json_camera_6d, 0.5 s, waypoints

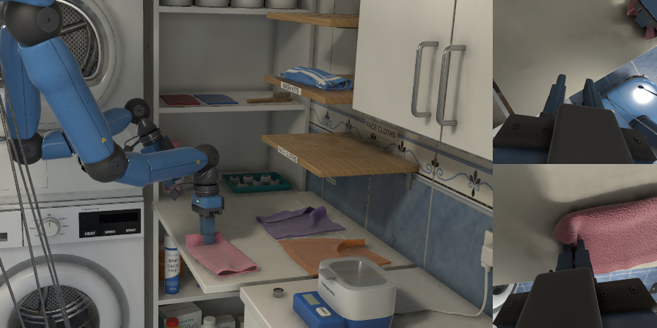R -104 204 1817, 2 99 14, 46 12 -88, 8. L -215 44 1967, 44 88 19, -38 37 -85, 29. Base. Camera 677, 3 -97 -25
{"right": {"position": [-0.104, 0.204, 1.817], "rotation": [0.885, -0.088, 0.456, 0.464, 0.116, -0.878], "gripper": 0.008}, "left": {"position": [-0.215, 0.044, 1.967], "rotation": [0.814, -0.297, -0.499, -0.382, 0.373, -0.846], "gripper": 0.029}, "base": [0.000, 0.000, 0.000]}

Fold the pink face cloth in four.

{"right": {"position": [-0.097, 0.169, 1.791], "rotation": [0.889, -0.083, 0.450, 0.457, 0.144, -0.878], "gripper": 0.005}, "left": {"position": [-0.215, 0.044, 1.967], "rotation": [0.813, -0.298, -0.501, -0.384, 0.373, -0.845], "gripper": 0.029}, "base": [0.000, 0.000, 0.000]}
